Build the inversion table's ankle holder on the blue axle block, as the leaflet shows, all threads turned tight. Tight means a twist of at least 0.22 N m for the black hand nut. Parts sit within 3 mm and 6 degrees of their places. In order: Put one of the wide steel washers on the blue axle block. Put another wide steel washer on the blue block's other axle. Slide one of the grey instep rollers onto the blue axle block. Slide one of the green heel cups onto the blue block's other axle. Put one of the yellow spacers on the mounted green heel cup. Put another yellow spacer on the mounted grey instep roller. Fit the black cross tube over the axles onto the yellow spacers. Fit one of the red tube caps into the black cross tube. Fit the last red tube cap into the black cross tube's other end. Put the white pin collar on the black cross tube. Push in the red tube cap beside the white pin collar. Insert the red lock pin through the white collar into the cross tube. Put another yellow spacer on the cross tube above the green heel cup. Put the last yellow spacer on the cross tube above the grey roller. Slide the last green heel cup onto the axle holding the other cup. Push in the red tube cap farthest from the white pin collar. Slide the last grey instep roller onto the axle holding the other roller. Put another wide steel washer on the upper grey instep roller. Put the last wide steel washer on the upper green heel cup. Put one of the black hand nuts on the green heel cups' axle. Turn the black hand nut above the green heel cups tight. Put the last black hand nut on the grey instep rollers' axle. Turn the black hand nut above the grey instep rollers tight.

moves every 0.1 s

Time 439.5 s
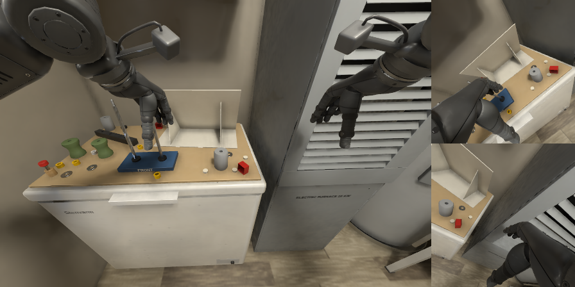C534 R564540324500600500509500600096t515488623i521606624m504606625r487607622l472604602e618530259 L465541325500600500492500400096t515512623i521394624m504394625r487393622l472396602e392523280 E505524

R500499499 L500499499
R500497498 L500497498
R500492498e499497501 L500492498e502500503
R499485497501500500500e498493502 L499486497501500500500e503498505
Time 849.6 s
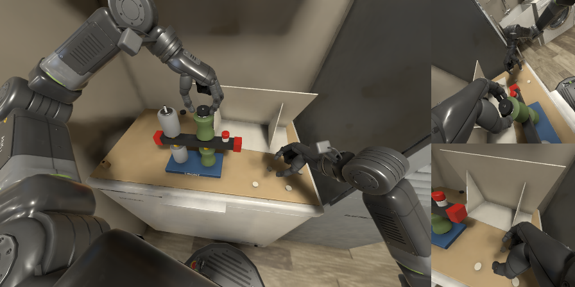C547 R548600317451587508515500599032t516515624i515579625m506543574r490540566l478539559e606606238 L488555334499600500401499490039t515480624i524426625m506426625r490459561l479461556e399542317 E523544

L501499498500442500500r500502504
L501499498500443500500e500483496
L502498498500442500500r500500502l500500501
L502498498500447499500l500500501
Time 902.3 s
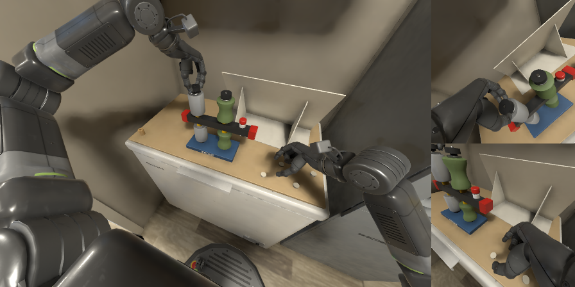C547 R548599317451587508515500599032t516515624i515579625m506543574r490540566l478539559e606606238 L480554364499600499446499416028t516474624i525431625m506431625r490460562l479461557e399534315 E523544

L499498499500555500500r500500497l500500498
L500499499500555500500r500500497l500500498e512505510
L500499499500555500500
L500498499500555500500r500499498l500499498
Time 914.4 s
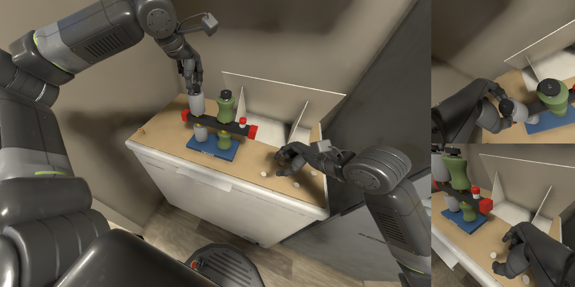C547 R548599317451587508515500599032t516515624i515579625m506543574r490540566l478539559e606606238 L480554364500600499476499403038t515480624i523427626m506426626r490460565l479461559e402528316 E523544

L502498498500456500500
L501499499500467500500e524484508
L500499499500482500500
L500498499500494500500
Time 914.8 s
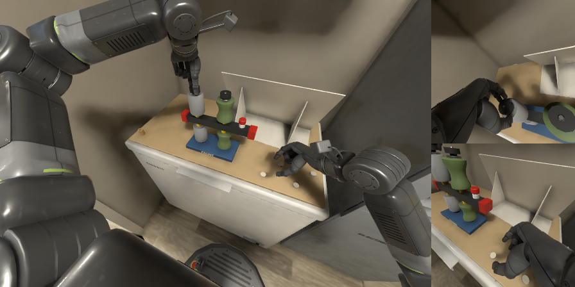C547 R548599317450587508515500599032t516515624i515579625m506543574r490540566l478539559e606606238 L480554364500600500525500403038t515480624i523427626m506426626r490460566l478461559e411522319 E523544

hold
L500499498
Lt500498500i500503500m501504499
L500499498500501500500t500495500i500505500m501506499
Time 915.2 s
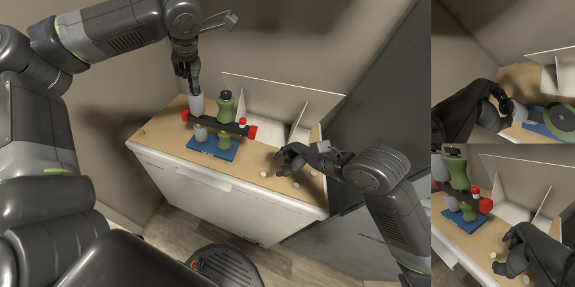C547 R548599317451587508515500599032t516515624i515579625m506543574r490540566l478539559e606606238 L480554364500600500525500403036t515479624i523428626m506428625r490460566l478461559e412522319 E523544

L500499499500502500500i500505500
L501499499500506500500t500496500i500500499m499500500
L501499498500512500500t500501500i500502500m500501500
L500499497500525500500t501489497i499507498m500506498r500500499l501500499
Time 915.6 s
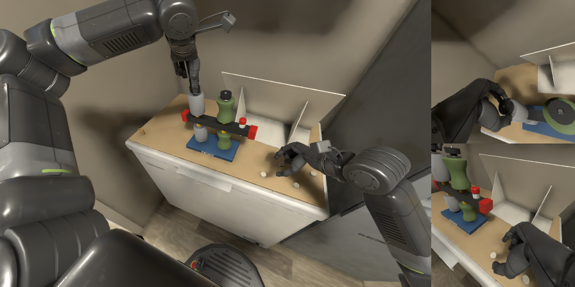C547 R548599317451587508515500599032t516515624i515579625m506543574r490540566l478539559e606606238 L480554364500600500512500401032t515476624i524429626m506429626r490460566l478461559e410523319 E523544

L499499498500537500500t502478494i499514497m500512496r500500497l501500497
L499499498500547500500t503471490i498518495m499516494
L500499498500552500500r500500497e477517489
L500499499500554500500t502472490r500500497l500500498
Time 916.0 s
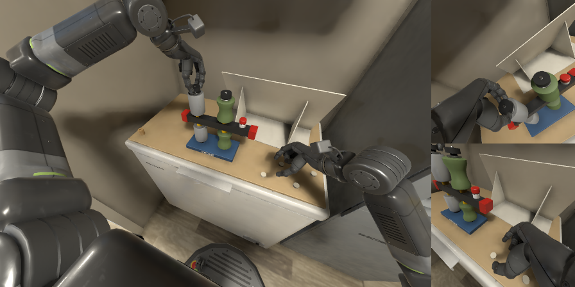C547 R548599317451587508515500599032t516515624i515579625m506543574r490540566l478539559e606606238 L480554364499600499446499416027t516473624i524431625m505431625r490460562l479461556e400531314 E523544

L500499499500555500500i498517495l500500498
L499499499500555499500r500500497l500499498
L500499499500555499500
L500499499500555500500r500499497l501499498
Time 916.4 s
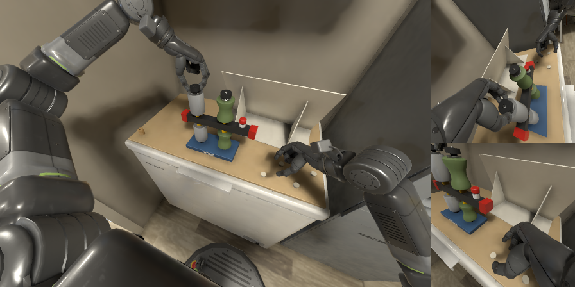C547 R548599317451587508515500599032t516515624i515579625m506543574r490540566l478539559e606606238 L480554364499600499402499479027t516473624i524431625m505431625r490460559l479460554e400536316 E523544

L500499499500555500500e530500520
L501499499500556500500t500473490r500499498l500499498
L501499499501552499500
R500499498 L500498497500489500500t495473490r500499499
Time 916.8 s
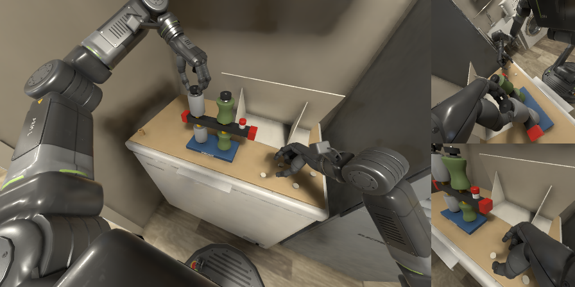C547 R548600317451587508515500599032t516515624i515579625m506543574r490540566l478539559e606606237 L480555365500600500411500546026t522474624i524431625m504434624r490459557l478459552e415537325 E523544

L499498497t492472490m502511496r500499499l500499499
hold
Lt501473490m501515495r500499499
hold
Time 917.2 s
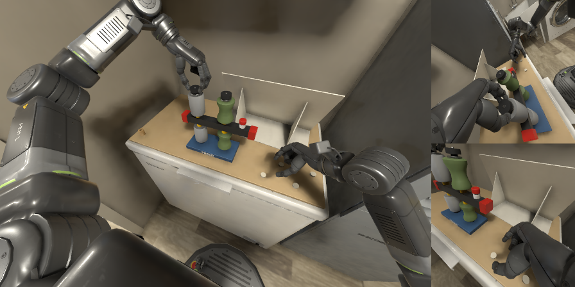C547 R548600317451587508515500599032t516515624i515579625m506543574r490540566l478539559e606606238 L480555365499600499402500518027t514473624i525432625m506431625r490458556l478458551e409538322 E523544

L501498499501501500500t503470489i497517495m500516494
L500498499501506500500t502468487i497518494m500517493e504497502
L500498499500512500500
L500498499500515500500t502468487i496518494
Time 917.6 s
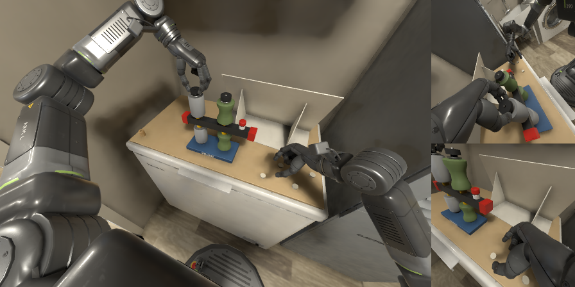C547 R548601317451587508515500599032t516515624i515579625m506543574r490540566l478539559e606606238 L480556365500600499404500529026t516473624i525432625m506431625r490457556l478458551e410538324 E523544

L500498498500514500500
L500498498
L500498497500504501500
Lt496467486i497519494m500515494
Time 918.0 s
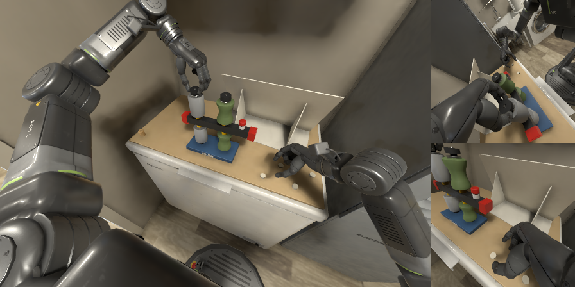C547 R548601317451587508515500599032t516515624i515579625m506543574r490540566l478539559e606606237 L480556365499600499407499538026t519473624i524431625m506432625r490457556l478458551e413538325 E523544

hold
L500499498500500500500
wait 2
Lt495467487
L500499499500500500500
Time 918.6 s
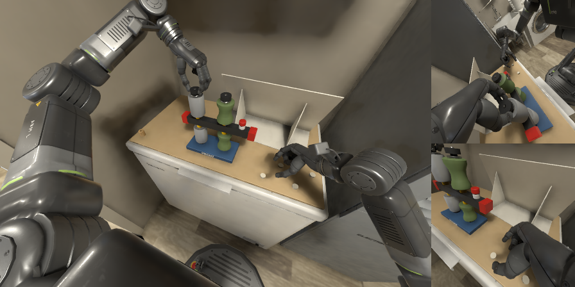C547 R548601317451587508515500599032t516515624i515579625m506543574r490540566l478539559e606606237 L480556365499600499407500537026t518473624i523431625m505432625r490457556l478458551e413538325 E523544

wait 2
Lt494467486
Lt498471489i498518495m500514495
Lt497486496i499508498m501506498
Lt500501500i499500500m501500500
Lt500501500i500499500m500499500
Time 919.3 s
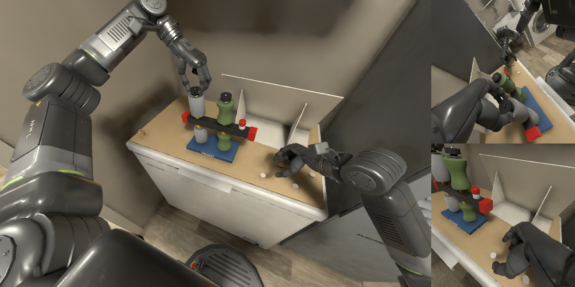C547 R548601317451587508515500599032t516515624i515579625m506543574r490540566l478539559e606606238 L480556366499600499407500537029t519475624i523430626m505431625r490457556l478458551e413538325 E523544

Lt500502500i500499500m500498500
L500499498t499501500i500498500m500498500
Lt499503500i500497500m500496500
Lt498510500i500491500m501490500r500500503l501502503
Lt498508500i500494500m501492500r500501504l501503504
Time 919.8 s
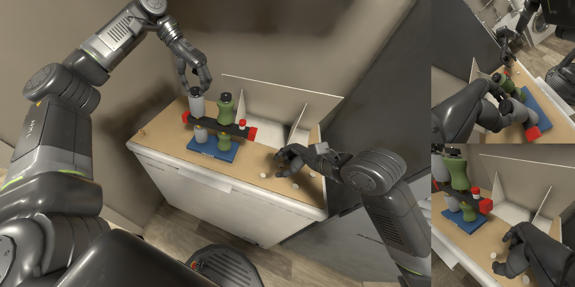C547 R548601317451587508515500599032t516515624i515579625m506543574r490540566l478539559e606606238 L480556365499600499407500537036t518477624i523427626m505427625r490457556l478458551e413538325 E523544

Lt498505500i500497500m501497500r500502507l500501504
Lr500501504l500501502
Lr499500503l500500502
Lt499500500r500500502
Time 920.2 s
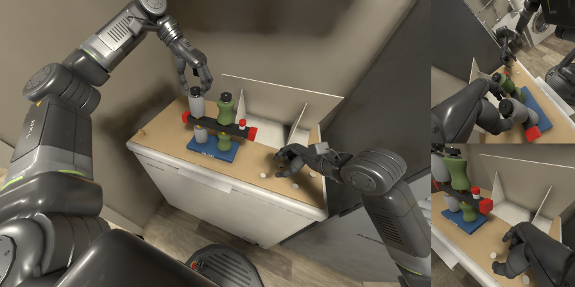C547 R548601317451587508515500599032t516515624i515579625m506543574r490540566l478539559e606606238 L480556365499600499407500537047t516484624i523422626m506422625r490459563l478460556e413538325 E523544

L501492498501501500500r500500502l500500502
L500483498r500500502
L495476493r500500502l500500502
L489473487
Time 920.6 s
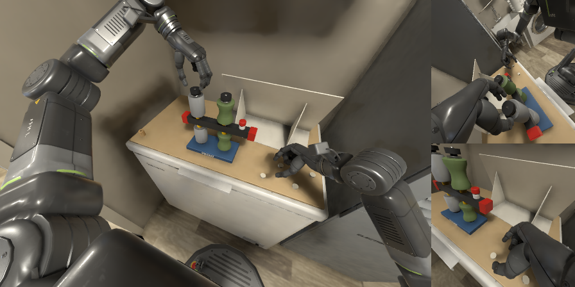C547 R548601317451587508515500599032t516515624i515579625m506543574r490540566l478539559e606606237 L480552365499600500408499538047t515484624i523422626m506422625r490459565l478460558e414536325 E523544

L479478478r500501501
L470486471499500500500
L465492466l501501501e465505480
L464493465e465504477
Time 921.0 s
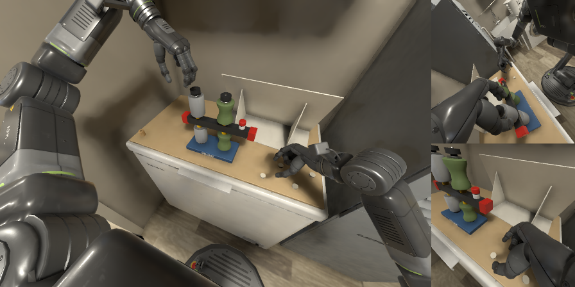C547 R548601317451587508515500599032t516515624i515579625m506543574r490540566l478539559e606606237 L470545356499600500407500538047t515484624i523422626m506422625r490460566l478460559e403536319 E523544

L467493467
L471495471
L478494477
L484496483
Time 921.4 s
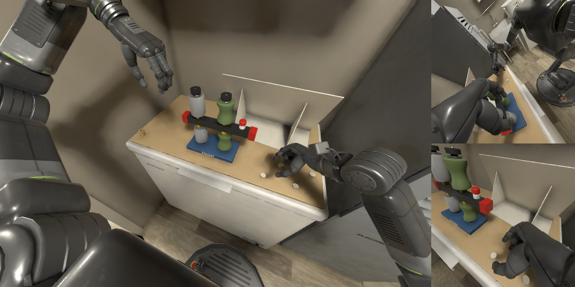C547 R548600317451587508515500599032t516515624i515579625m506543574r490540566l478539559e606606238 L456542343500600500407500538047t515484624i523422626m506422625r490460566l479461560e392539311 E523544

L492497490
L497498496
hold
hold
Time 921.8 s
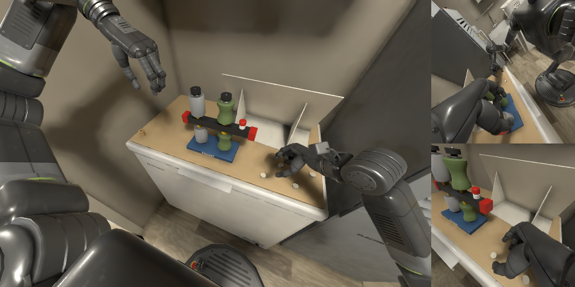C547 R548600317451587508515500599032t516515624i515579625m506543574r490540566l478539559e606606238 L453542340500600499408500538047t515484624i523422626m506422625r490460566l479461560e391539309 E523544

hold
hold
hold
hold
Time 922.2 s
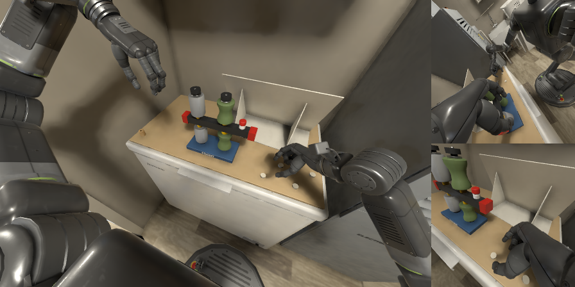C547 R548600317451587508515500599032t516515624i515579625m506543574r490540566l478539559e606606238 L453542340499600499408500538047t515484624i523422626m506422625r490460566l479461560e391539309 E523544

hold
hold
hold
hold
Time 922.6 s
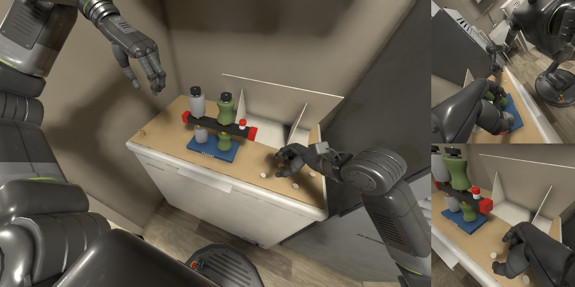C547 R548600317451587508515500599032t516515624i515579625m506543574r490540566l478539559e606606238 L453542340499600499408500538047t515484624i523422626m506422625r490460566l479461560e391539309 E523544

done
